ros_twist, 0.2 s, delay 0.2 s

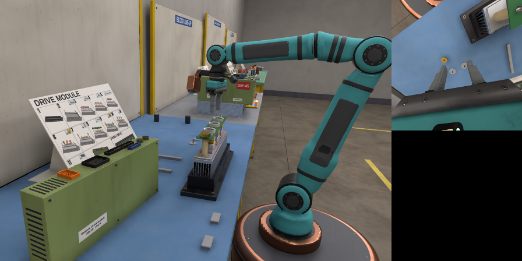R 423 -85 175, 0 2 -100, 32 95 2, 47. Camera 297 1130 433, 16 -95 -28, -98 -18 4

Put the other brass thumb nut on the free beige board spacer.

twist: {linear: {x: 0.004, y: -0.084, z: -0.181}, angular: {x: 0.02, y: 0.00, z: 0.27}}
gripper: {position: 0.047}
